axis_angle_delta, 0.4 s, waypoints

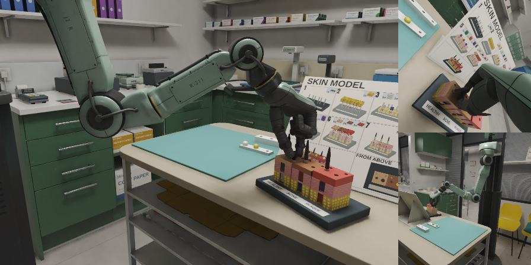R 448 -390 112, -14 -31 -94, 94 -35 -2, 3, tips 20 39 148, 22 69 150, 8 54 76, -14 51 68. Base. Camera -218 -681 347, 71 65 -27, 67 -74 1

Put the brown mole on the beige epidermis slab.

position: 0.0 0.0 -0.3; rotation: 0.93 0.37 0.05 0.1; gripper: 0.0; thumb: 0.2 0.9 -0.2; index: 0.1 -1.0 -0.3; middle: 0.0 0.0 0.0; ring: 0.0 0.0 0.0
base: 0.0 0.0 0.0
